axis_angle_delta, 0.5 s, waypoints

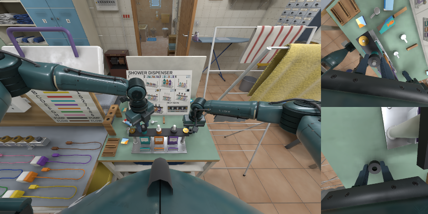R 481 -181 15, 0 0 -100, 1 100 0, 33. L 412 81 152, -1 0 -100, 71 -70 -1, 33. Base. Head 0 44. Camera 112 0 565, 72 0 -69, 0 -100 0

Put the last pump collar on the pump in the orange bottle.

right position: 0.0 0.0 0.0; rotation: -0.12 -0.99 -0.01 0.1; gripper: 2.4
left position: 0.0 -0.1 -1.3; gripper: 2.4
base: 0.0 0.0 0.0
head: -0.7 -0.1
